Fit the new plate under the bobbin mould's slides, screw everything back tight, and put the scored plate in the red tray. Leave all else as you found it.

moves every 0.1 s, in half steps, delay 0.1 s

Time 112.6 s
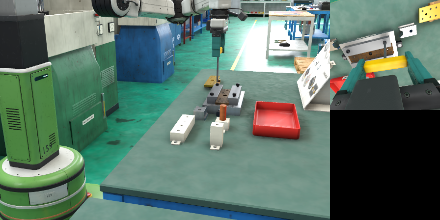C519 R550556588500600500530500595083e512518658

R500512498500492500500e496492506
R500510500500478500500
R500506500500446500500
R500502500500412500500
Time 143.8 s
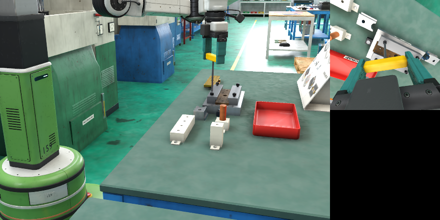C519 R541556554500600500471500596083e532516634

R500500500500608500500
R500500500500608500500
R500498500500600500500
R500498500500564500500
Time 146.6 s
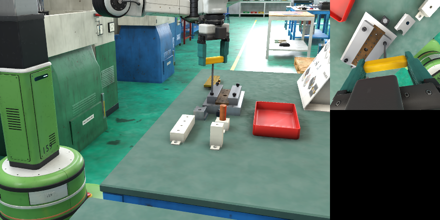C519 R541558555500600500416500446083e531516635

R498502500500392502500e500502500
R498502500500392502500
R498502500500390500500
R498502500500390500500e500504498
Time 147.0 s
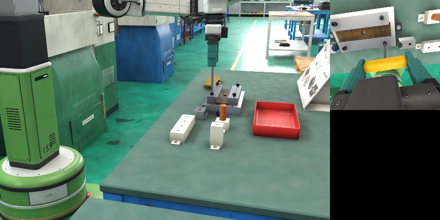C519 R541558555500600500482500402083e531515635

R498502500498392502500
R500502500498392502500
R498502500500392500500e500500500
R498502498500392500500e502480500
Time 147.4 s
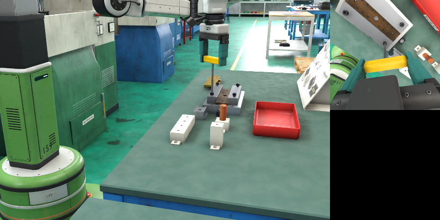C519 R541558555500600500567500426083e531517635

R498502500500390500500
R500500500500400502500
R500492500500450502500e500514498
R498482500500508500500
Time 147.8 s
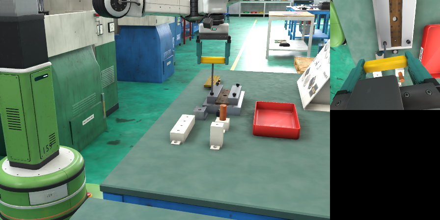C519 R541558554500600500599500490083e531515635

R498484500500558500500
R500494500500592500500
R500498500500606500500e500498500
R500498500500606500500
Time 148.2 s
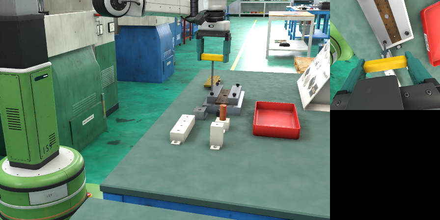C519 R541555554500600500583500444083e532516634

R500500500500606500500e500496500
R500500500500608500500
R500498502500608500500e500490500
R500498502500608500500
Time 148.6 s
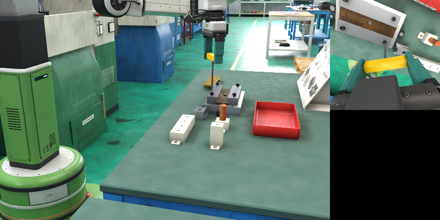C519 R541555555500600500528500404083e532515634

R500498500500608500500
R500498500500608500500e500514498
R500500500500608500500
R500500500500608500500
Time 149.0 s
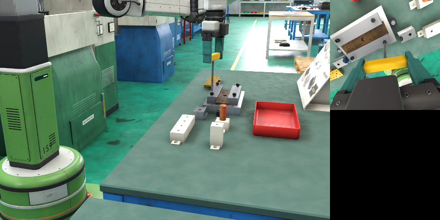C519 R541555555500600500441499419083e532516635

R500500500500608498500e500494500
R500498500500608498500
R500498500500608500500
R500500498500606500500e500496502
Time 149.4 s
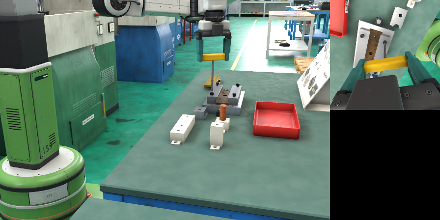C519 R541555555500600500401500487083e531516635

R500500500500606500500
R500498500500608500500
R500500500500608500500e500498502
R498500500500608498500
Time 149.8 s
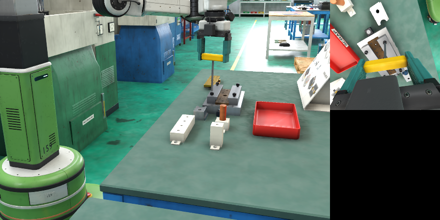C519 R541555555500600500422500562083e532516634

R498498500500608500500
R500498498500608500500e500494502
R500500498500608500500e500508500
R500498500500608500500
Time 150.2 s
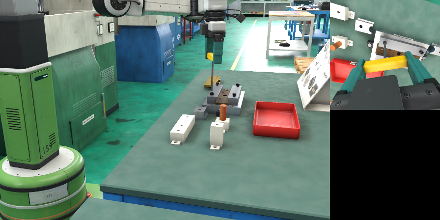C519 R541555554500600500481500598083e532515634

R500498500500608500500
R498498500500600500500
R498500500500562500500
R500500500500524500500
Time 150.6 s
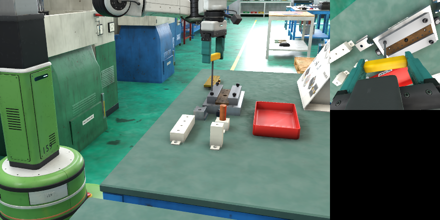C519 R541555554500600500561500580083e532516634

hold
hold
R500504500
R500508498500498500500e500498502
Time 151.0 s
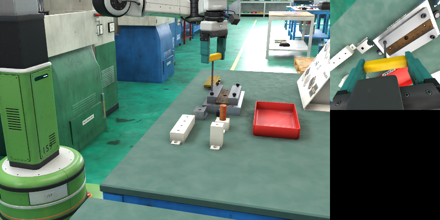C519 R541555554500600500564500577083e532517634

R500512498500492500500e500490502
R500510500500480500500e498492506
R500506500498444500500e498494502
R500502500500410500500
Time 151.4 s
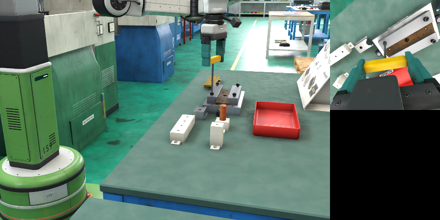C519 R541558554500600500559500581083e532515634

R500502500500394500500
R500502500500392500500
R500502500500390500500e500506498
R500502500500390500500
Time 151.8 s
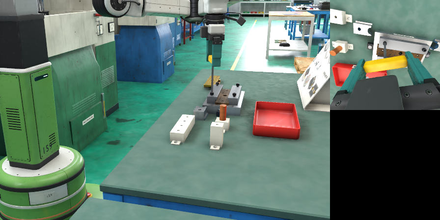C519 R541558554500600500490500599083e532516634

R500502500500390500500e500488502
R500502500500390500500
R500502500500390500500e498498504
R500502500500392498500
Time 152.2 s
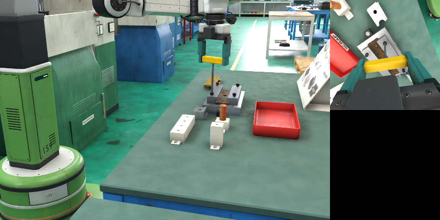C519 R541558555499600500415500552083e532515635

R500502500500392498500
R500502500500390500500e500504500
R500502500498390500500
R498502500500392500500
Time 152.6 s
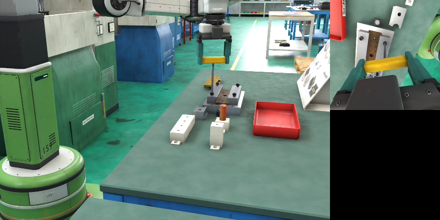C519 R541558555500600500401500483083e531516635

R500502500500392500500e500504498
R500502500500390500500
R500502500500390500500e500488502
R498502500500392500500
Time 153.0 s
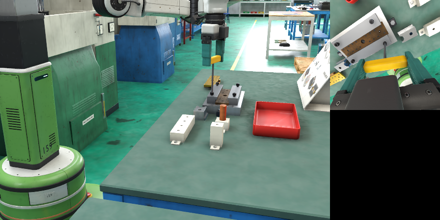C519 R541557555500600500445500417083e531517635

R498502500500392500500e500496500
R500502500500390500500
R500502500500390500500
R500502500500392500500e500504498
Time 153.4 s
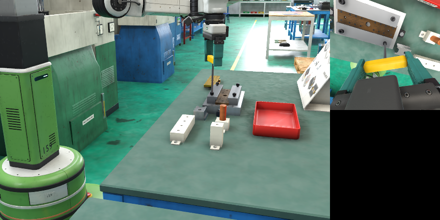C519 R541557555500600500532500405083e531515635

R500502498500392500500
R500502500500390500500
R500502500500390500500
R500500500498400498500e498504500
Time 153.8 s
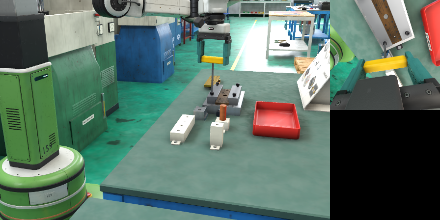C519 R541557554500600500591500459083e532516634

R500492500500450498500
R500482500500508500500
R500482500500558500500
R500492500500592500500e500494502
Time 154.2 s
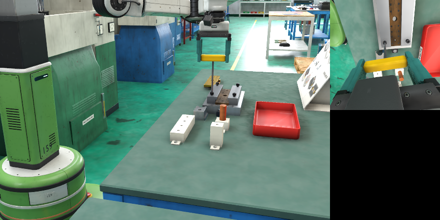C519 R541555554500600500598500479083e532516634

R498500500500606500500e500492500
R498500500500606500500
R500498500500606500500
R500498500500608500500
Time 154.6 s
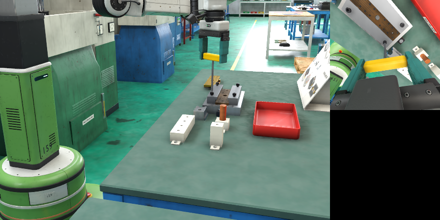C519 R541555554500600500556500417083e532515634

R500500500500608500500
R500500500500608500500
R500498500500608500500
R500498500500608500500
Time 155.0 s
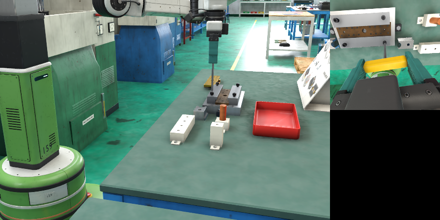C519 R541555554500600500478500402083e532516634

R500500502500608500500
R500500500500608498500e500494500
R500498500500608498500
R500498500500608500500
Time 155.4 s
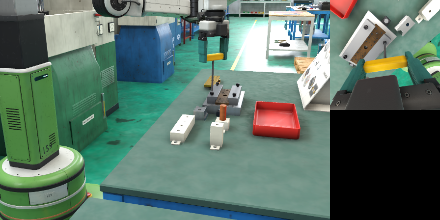C519 R541555555500600500420500440083e532516634

R500500500500608500500e500494500
R500500500500608500500
R500498500500608500500
R500498500500606500500e500494502
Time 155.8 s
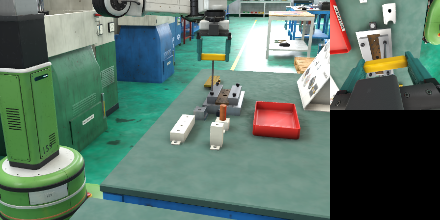C519 R541555555500600500401500517083e532515634

R500500500500608498500
R500500500500608500500
R500498498500608500500
R500498498500608500500
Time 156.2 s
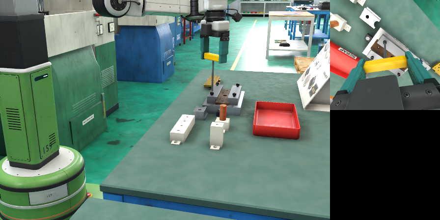C519 R541555555500600500452500588083e532515634

R498500500500608500500
R498500500500608500500
R498498500500608500500
R500498500500600500500
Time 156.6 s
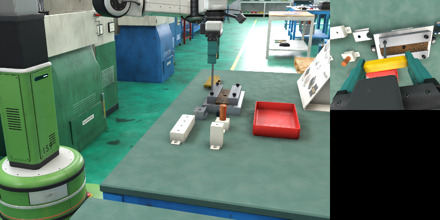C519 R541555554500600500530500595083e532516634

R500500500500562500500
R500500500500522500500
hold
hold
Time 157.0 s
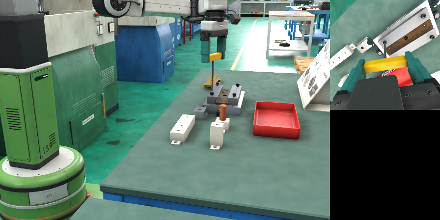C519 R541555554500600500564500577083e532516634

R500504500500500500500
R500508500e498498506
R500510500500492500500e498494506
R498510500500478500500e498492506
R500508500500444500500e498496506
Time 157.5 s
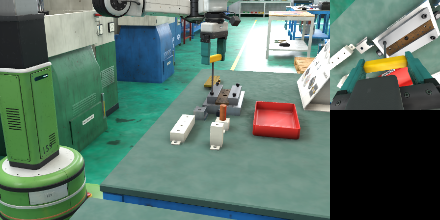C519 R541557554500600500562500578083e532516634

R500502500500412500500e500498500
R500502500500396500500
R500502500500390500500
R500502500500390500500e500502498
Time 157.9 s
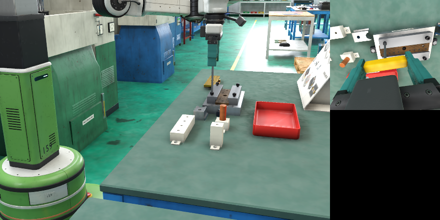C519 R541557554500600500510500599083e532515635

R500502500500390500500
R500502500500390500500
R500502500500390500500
R500502500500390500500e500488500
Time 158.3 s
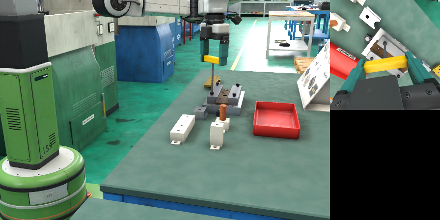C519 R541557555500600500434500575083e531516635

R500502500500392500500
R500502500500392500500e500492500
R500502500500390500500
R498502500500390498500
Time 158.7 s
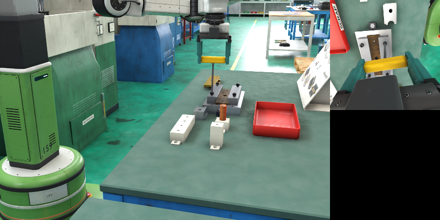C519 R541557555500600500401500514083e531515635

R498502500500392498500e500504498
R500502500500392500500
R500502500500390500500
R500502500500390500500e500504498
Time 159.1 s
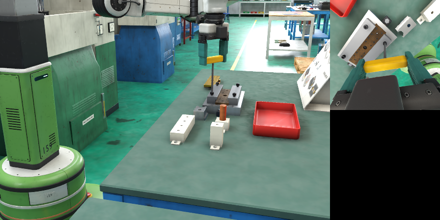C519 R541557555500600500429500430083e531516635

R500502500500392500500
R500502500500392500500e500492502
R500502498500390500500e500486504
R500502500500390500500
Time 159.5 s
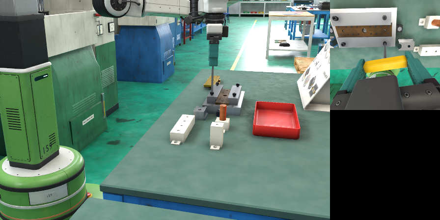C519 R541557555500600500492500400083e531516635

R500502500500392500500
R500502500500392498500e500506498
R500502498500392498500
R500502498500390500500e500504500
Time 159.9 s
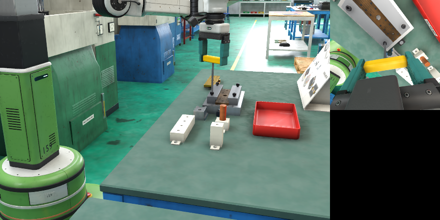C519 R541557554500600500574500433083e532515635

R500500500498400500500
R500490500498450498500
R500482500500508500500
R500484498500558500500
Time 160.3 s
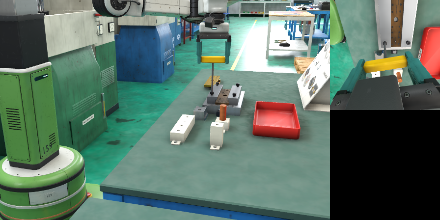C519 R541557555500600500599500490083e531516635

R500494500500592500500
R498498500500606500500
R498498500500606500500
R500500500500606500500
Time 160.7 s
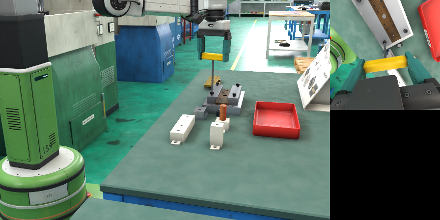C519 R541555554500600500583500444083e532515634

R500500502500608500500
R500498502500608500500e500494500
R500498500500608500500
R500500500500608500500
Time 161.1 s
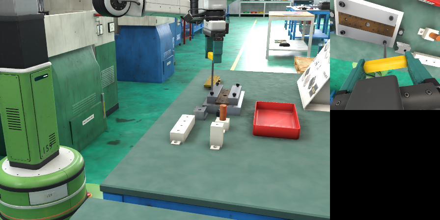C519 R541555555500600500508500400083e532516634

R500500500500608500500e500496500
R500498500500608498500
R500498500500608498500
R500500500500608500500e500498500
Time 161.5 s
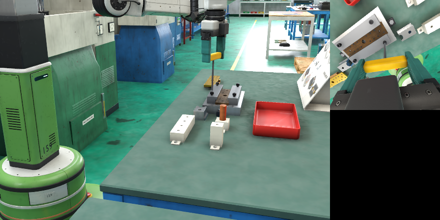C519 R541555555500600500433500425083e532515634

R500500500502608500500
R500500500500608500500e500490502
R500498500500608500500e500502500
R500498500500606500500
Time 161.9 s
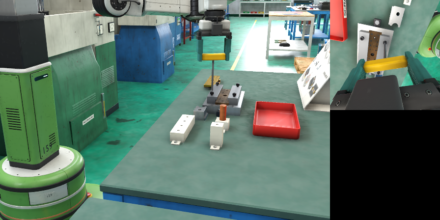C519 R541555554500600500400500497083e532514634

R500498498500606500500
R500500500500608500500
R500500500500608500500
R500500500500608500500
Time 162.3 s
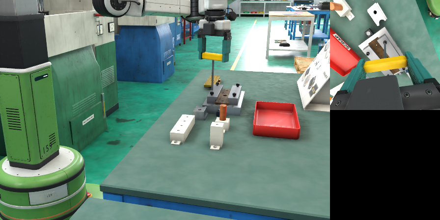C519 R541555554500600500428500570083e532516634

R500498500500608500500e500494502
R500498500500608500500
R498498500500608500500
R498500498500608500500e500494504
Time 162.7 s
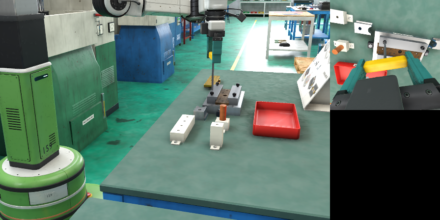C519 R541555554500600500501500600083e532515634

R500500498500600500500
R500498500500562500500
R500498500498524500500
hold
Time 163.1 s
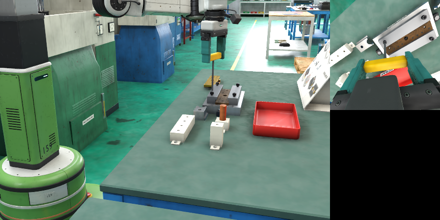C519 R541555554500600500562500578083e532515634

R500500500500500500500
R498500500
R498504502
R498508502
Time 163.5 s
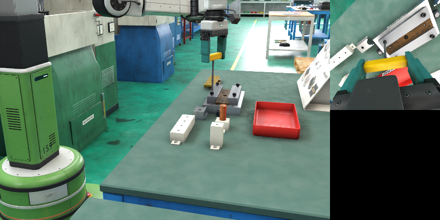C519 R541555554500600500564500577083e532515634

R500512500500492500500
R500512500500478500500
R500506500500444500500
R500502500500410500500e500486502
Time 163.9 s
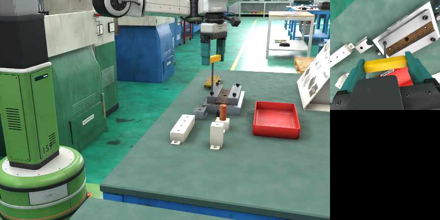C519 R541557554500600500558500581083e531517634

R500502500500394500500
R500502502500392500500e498494504
R500502500500392500500
R500502500500390500500
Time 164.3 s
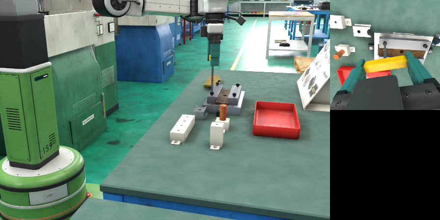C519 R541557555500600500490500599083e531515635

R500502500500390500500e500506500
R500502500500390500500
R498502500500392500500
R498502500500392500500e500502500
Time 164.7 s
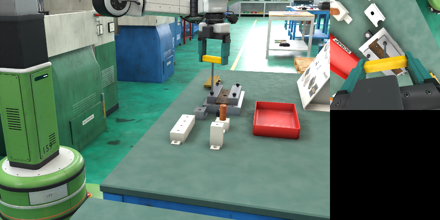C519 R541557555500600500420500560083e531516635

R500502500500390500500
R500502500500390502500e500488502
R500502500500392500500
R498502500500392500500e500494500
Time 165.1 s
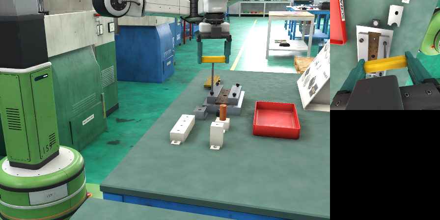C519 R541557555500600500400500493083e531516635

R498502500500390500500
R498502500500390500500
R500502500500392500500e500506500
R500502500500392502500
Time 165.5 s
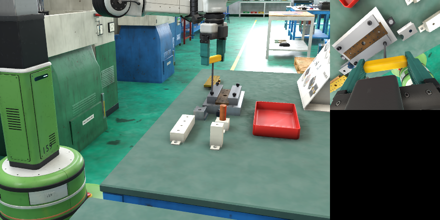C519 R541557555501600500445500417083e531515635

R500502500500392500500
R498502500500392500500e500502498
R498502500500390500500
R498502500500390500500e500492502
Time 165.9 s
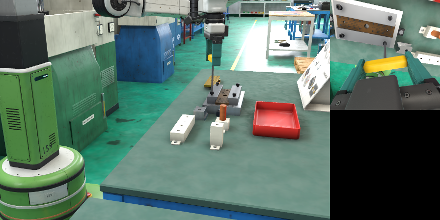C519 R541557555500600500522500402083e531516635

R500502500500392500500e500488502
R500502500500392500500
R500502500500390500500e500502500
R500502500500398500500
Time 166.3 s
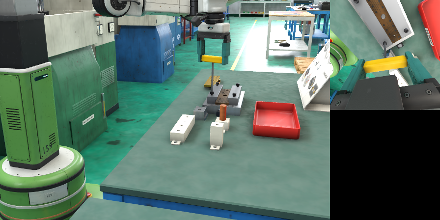C519 R541557555500600500586500449083e531515635

R500502500500436500500
hold
R500502500500496500500
hold
